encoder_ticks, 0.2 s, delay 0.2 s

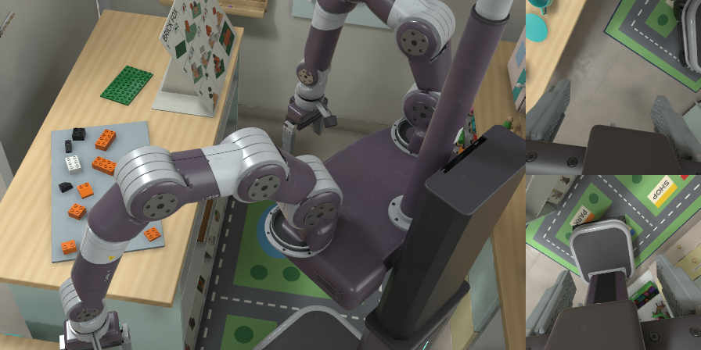R joints -14 22 32 119 0 7 14, 329 -119 958, 0 0 -100, 0 -100 0, 94. L joints 71 44 25 88 1 23 -101, 193 576 913, 1 0 -100, -49 -87 0, 94. Torso joints 808. Base. Camera -359 757 2065, 45 -48 -75, -68 -73 6
1886,2304,2409,3400,2046,2128,2212,94,2859,2546,2335,3052,2058,2306,896,94,808,0,0,2048

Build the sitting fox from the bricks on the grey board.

1890,2308,2407,3395,2053,2131,2201,94,2855,2545,2335,3053,2054,2305,904,94,808,17,-5,2030
